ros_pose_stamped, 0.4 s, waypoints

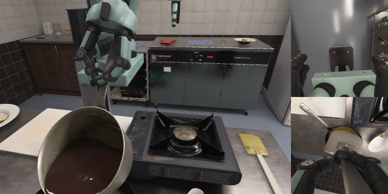R 323 -870 1201, -16 -45 -88, 99 -5 -15, 0, tips 0 -9 174, 15 0 167, -15 4 173. L 443 14 1237, 0 0 -100, 0 -100 0, 152, tips 0 92 177, 15 -91 178, -15 -91 178. Camera 508 -1233 1356, -19 87 -46, 98 20 -3
right_pose: {position: {x: 0.3232, y: -0.8702, z: 1.2010}, orientation: {x: 0.689, y: 0.682, z: -0.221, w: 0.109}}
right_gripper: {position: 0.0000}
right_thumb: {thumb_x: 0.0000, thumb_y: -0.0087, thumb_z: 0.1745}
right_index: {index_x: 0.0152, index_y: -0.0002, index_z: 0.1665}
right_middle: {middle_x: -0.0152, middle_y: 0.0039, middle_z: 0.1731}
left_pose: {position: {x: 0.4425, y: 0.0139, z: 1.2370}, orientation: {x: -1.000, y: 0.000, z: 0.000, w: 0.001}}
left_gripper: {position: 0.1523}
left_thumb: {thumb_x: 0.0000, thumb_y: 0.0920, thumb_z: 0.1766}
left_index: {index_x: 0.0152, index_y: -0.0906, index_z: 0.1780}
left_middle: {middle_x: -0.0152, middle_y: -0.0906, middle_z: 0.1780}

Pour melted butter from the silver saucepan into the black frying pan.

right_pose: {position: {x: 0.3232, y: -0.8718, z: 1.2083}, orientation: {x: 0.687, y: 0.678, z: -0.232, w: 0.120}}
right_thumb: {thumb_x: 0.0000, thumb_y: -0.0034, thumb_z: 0.1723}
right_index: {index_x: 0.0152, index_y: -0.0158, index_z: 0.1544}
right_middle: {middle_x: -0.0152, middle_y: 0.0016, middle_z: 0.1720}
left_pose: {position: {x: 0.4422, y: 0.0154, z: 1.2372}, orientation: {x: -1.000, y: 0.000, z: 0.000, w: 0.000}}
